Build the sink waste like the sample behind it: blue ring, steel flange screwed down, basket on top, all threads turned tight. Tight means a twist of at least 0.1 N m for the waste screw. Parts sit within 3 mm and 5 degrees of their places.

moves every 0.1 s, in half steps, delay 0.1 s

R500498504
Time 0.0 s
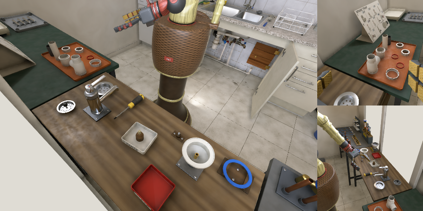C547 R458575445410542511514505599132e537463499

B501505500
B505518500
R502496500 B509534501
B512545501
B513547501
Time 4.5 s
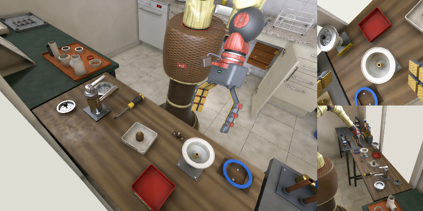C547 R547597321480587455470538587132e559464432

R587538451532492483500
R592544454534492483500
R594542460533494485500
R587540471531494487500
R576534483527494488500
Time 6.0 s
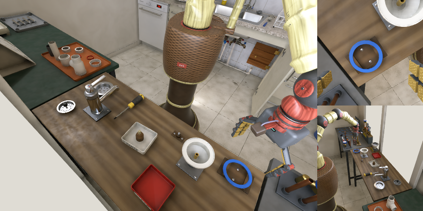C547 R583615306500600500467500594132e571493398

hold
hold
R498492504
R497492506
hold
hold
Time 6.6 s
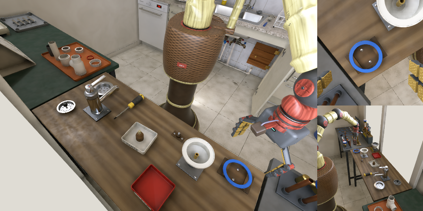C547 R583615306500600500467500594132e571493398

hold
R502512500500504500496
R506532497500506500500
R512560495500510500500
R515578493500512500500
R515582493498514500500
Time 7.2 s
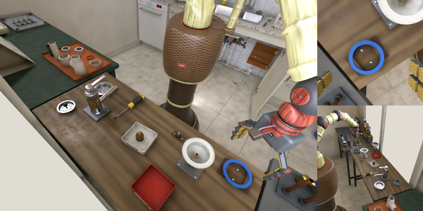C547 R584621305500600500470500596129e572498396

R510574497498512500500
R504556500498510500500
R500544504498508500500
R500528502498506498500
R500518502
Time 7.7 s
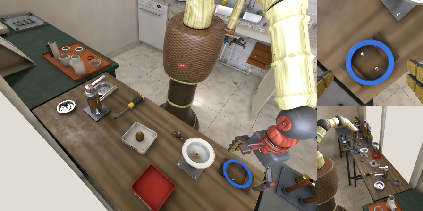C547 R587639304499600500480499598128e574512392

R498506502498502500500
hold
R500496504500500500500
hold
hold
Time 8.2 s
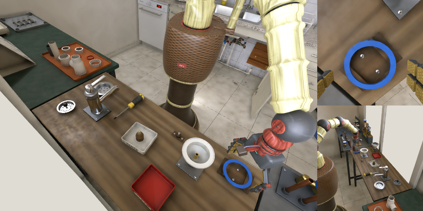C547 R587642304500600500482500598128e574514391

R498506502500500500494
R498518502
R498526504
R498524504
R500516502
